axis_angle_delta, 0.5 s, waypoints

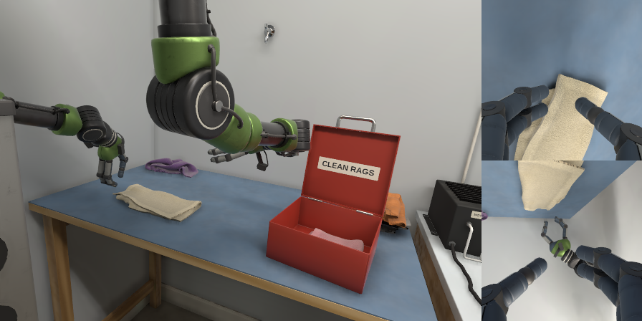R 457 -103 205, -24 90 -37, -96 -28 -5, 34, tips 0 -26 145, 12 25 146, -12 25 146. L 410 237 76, 27 16 -95, 95 15 29, 30, tips 0 24 145, 12 -23 146, -12 -23 146. Base. Camera -257 -481 397, 89 38 -25, 41 -91 7

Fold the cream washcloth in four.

right position: 0.4 -0.8 0.5; rotation: 0.48 0.60 -0.65 6.4; gripper: 3.4; thumb: 0.0 -0.1 0.0; index: 0.0 0.1 0.0; middle: 0.0 0.0 0.0
left position: -0.3 0.0 -0.2; rotation: 0.82 -0.53 -0.23 1.0; gripper: 3.1; thumb: 0.0 0.0 0.0; index: 0.0 0.0 0.0; middle: 0.0 -0.1 0.0
base: 0.0 0.0 0.0
